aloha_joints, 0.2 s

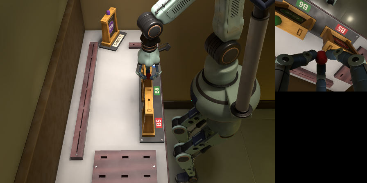R joints -22 -7 125 -5 54 -65, 296 115 246, 1 -1 -100, 0 100 -1, 17, tips 0 -17 146, 15 9 146, -13 8 146. Torso joints 269. Base. Camera 336 952 1095, 0 -66 -75, -100 0 -1
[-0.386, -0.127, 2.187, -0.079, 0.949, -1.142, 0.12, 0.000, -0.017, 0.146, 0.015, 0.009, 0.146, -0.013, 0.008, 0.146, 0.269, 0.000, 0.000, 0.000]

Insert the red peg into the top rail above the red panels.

[-0.526, -0.048, 2.150, -0.089, 0.911, -0.995, 0.02, 0.000, -0.011, 0.143, 0.008, 0.003, 0.142, -0.007, 0.005, 0.143, 0.269, 0.000, 0.000, 0.000]
